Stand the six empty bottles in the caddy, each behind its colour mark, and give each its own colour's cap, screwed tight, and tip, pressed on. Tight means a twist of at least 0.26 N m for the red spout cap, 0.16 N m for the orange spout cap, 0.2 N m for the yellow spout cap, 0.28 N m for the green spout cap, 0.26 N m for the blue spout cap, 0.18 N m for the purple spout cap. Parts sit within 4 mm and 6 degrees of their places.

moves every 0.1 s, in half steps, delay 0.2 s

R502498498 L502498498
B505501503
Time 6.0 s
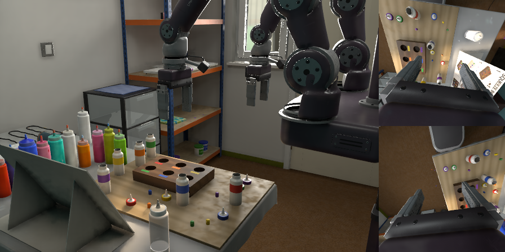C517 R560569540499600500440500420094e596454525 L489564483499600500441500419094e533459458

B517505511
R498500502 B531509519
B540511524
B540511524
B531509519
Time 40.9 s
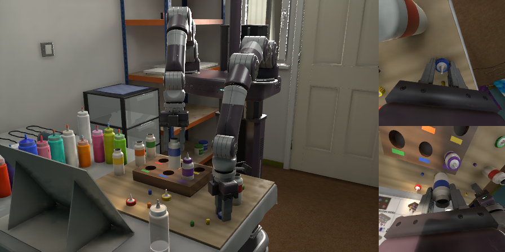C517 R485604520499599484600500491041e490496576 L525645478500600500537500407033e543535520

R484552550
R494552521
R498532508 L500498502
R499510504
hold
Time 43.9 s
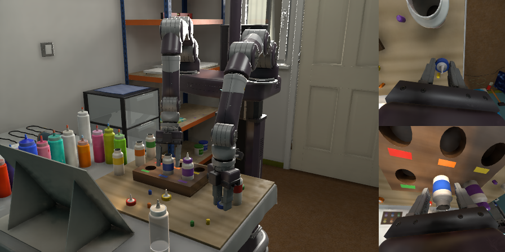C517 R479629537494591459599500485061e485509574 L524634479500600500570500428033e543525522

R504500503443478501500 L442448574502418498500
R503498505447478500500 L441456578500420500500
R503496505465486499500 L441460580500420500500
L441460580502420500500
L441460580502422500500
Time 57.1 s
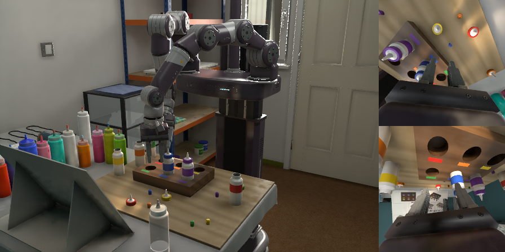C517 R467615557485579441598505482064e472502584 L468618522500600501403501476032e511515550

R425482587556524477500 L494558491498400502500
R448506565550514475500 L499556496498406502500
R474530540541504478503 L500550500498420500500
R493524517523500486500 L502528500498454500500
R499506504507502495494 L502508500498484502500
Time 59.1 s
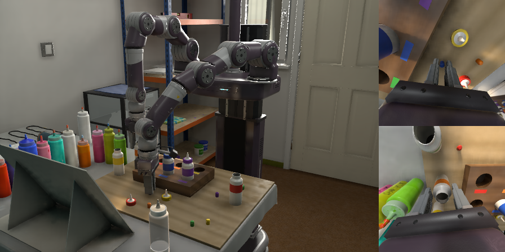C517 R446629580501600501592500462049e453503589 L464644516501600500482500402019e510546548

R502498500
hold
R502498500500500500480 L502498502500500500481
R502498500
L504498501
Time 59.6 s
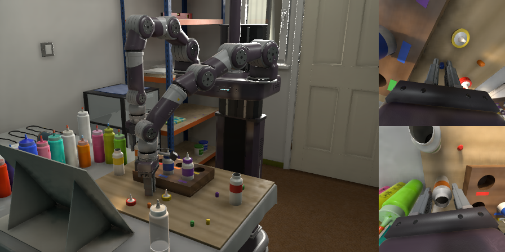C517 R446630581500600500592500462049e453504588 L464645516500600500482500402019e510547548

L504498501
hold
hold
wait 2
L505464507
L511430515
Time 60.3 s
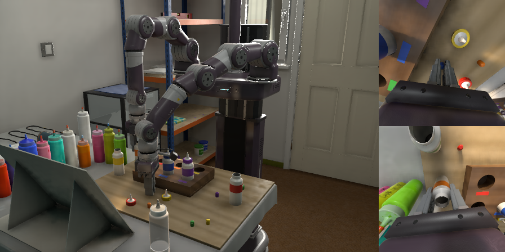C517 R446630580500600500592500462039e453504588 L464645516501600500482500402011e510547548

L524404533502504500500
L537394550502506498500
L543390560500506498500
L543392560502506498500
L543392560503506496500
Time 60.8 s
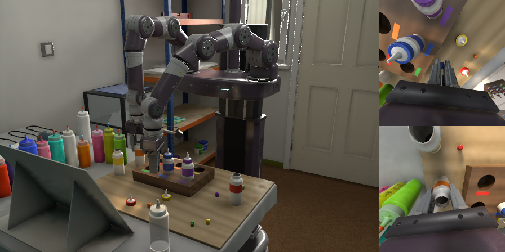C517 R446630580500600500592500462039e453504588 L469624524499600499479499402011e510521550

L540402557503506496500
L532448543503506496500
L521494527
L510510512
hold
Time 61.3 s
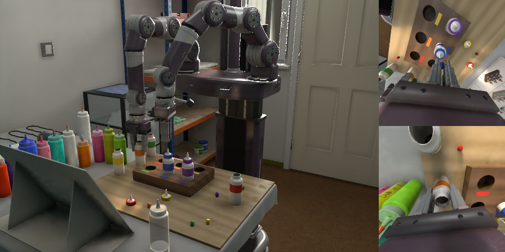C517 R446630581500600500592500462039e453504588 L478603537500600500474500403011e518493560

hold
hold
L505514503
L506528501
L504530501
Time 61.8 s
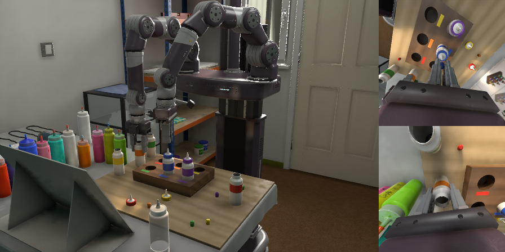C517 R446630581500600500592500462039e453504588 L479605538500600500474500403011e518494560

L502522500
L502518500
L502514500
L504514501
L504512503
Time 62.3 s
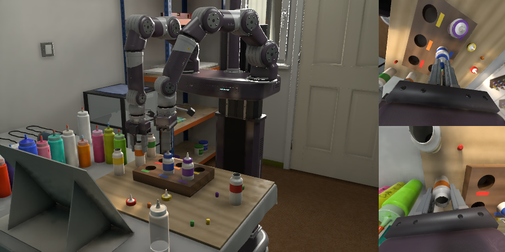C517 R446630580500600500592500462039e453504588 L479612538500600500474500403011e516499559

L504512503
hold
hold
L506504501
L505496503
L504490503
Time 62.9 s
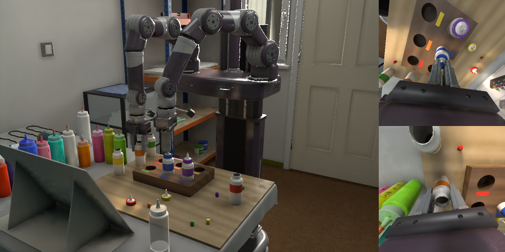C517 R446630581500600500592500462039e453504588 L479613538500600500474500403011e515500559

L502484502
hold
L504494501
hold
L502498500
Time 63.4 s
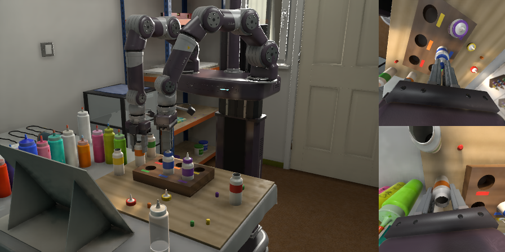C517 R446630580500600500592500462039e453504588 L479611538500600500474500403011e516498559

hold
L502504500
L502510500
L502508500
L502504502500500500515
hold
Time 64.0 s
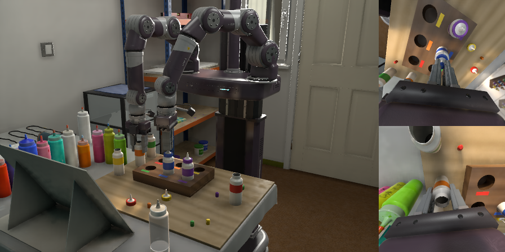C517 R446630581500600500592500462039e453504588 L479612538500600500474500403011e516499559

hold
hold
hold
hold
R502466500 L520474490
R507432497500498500500 L542452476500496500503
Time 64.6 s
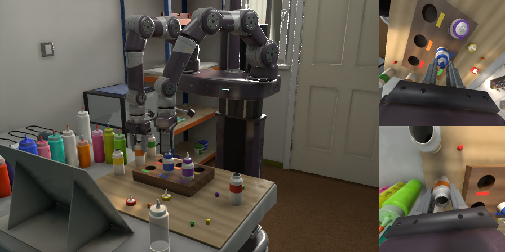C517 R446630580500600500592500462039e453504588 L479613538500600500474500403026e515500559

R528414481500490500500 L574462458500486502500
R551416461500478500500 L602484441500480500500
R575442440500468500500 L616496432500476500500
R594474429500460500500 L614504429500474500503
R605490433500458500500 L607522436500476498500
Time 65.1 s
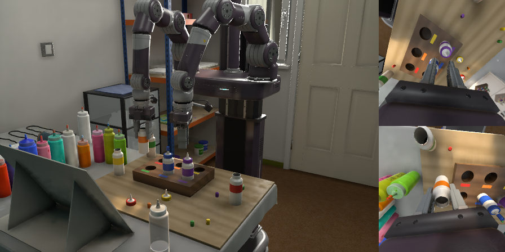C517 R453612575500600500596500472039e461489591 L497606527500600500484500401029e525491554

R613494443500458498500 L595542444498478498500
R617498454498460498500 L569560459498486498500
R611502465498462498500 L546574475
R577522481498474498500 L525584487498502500500
R540538492498486498500 L511586494496506499500
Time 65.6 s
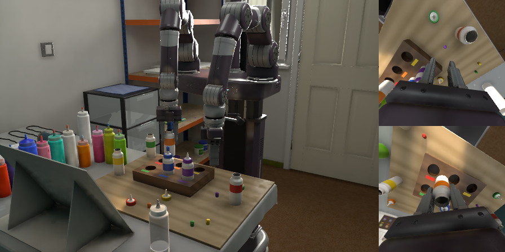C517 R482611559499600500600501510039e485488582 L521617512500600501502501400032e538496540

R515528497 L502574500496508499500
L500558502498508500500
L499530504
R501498504 L499508504
hold
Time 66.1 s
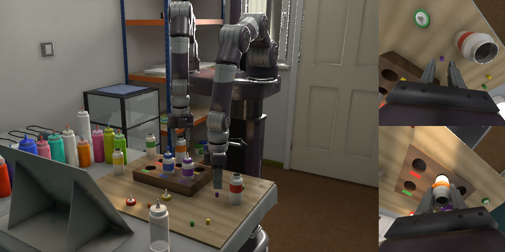C517 R490616556500600500598500519039e492493578 L523637510500600501497501400032e537513533

hold
hold
hold
hold
R498498502 L500498502
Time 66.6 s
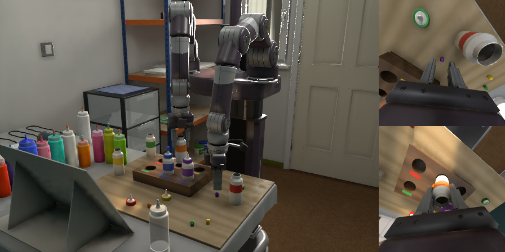C517 R491616556500600500598500519039e492493578 L523637511500600500497500400032e537515533

hold
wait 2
R500508502 L500516502500500500503
R500518502 L500534502500500500492
R500522500 L500540502
R500522500 L500532502500500500486
